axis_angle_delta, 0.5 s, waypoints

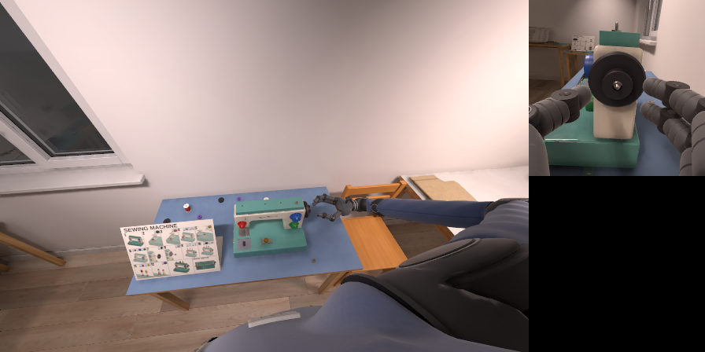R 548 -500 942, 25 97 1, 97 -25 0, 56, tips 0 -40 176, 15 38 178, -15 39 178. Base. Head -20 45. Camera 130 -39 1745, 66 -24 -71, -34 -94 -1

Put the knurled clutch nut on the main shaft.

position: -0.4 -1.6 -0.1; rotation: 0.86 0.21 0.46 0.1; gripper: 5.6; thumb: 0.0 0.0 0.0; index: 0.0 0.0 0.0; middle: 0.0 0.0 0.0
base: 0.0 0.0 0.0
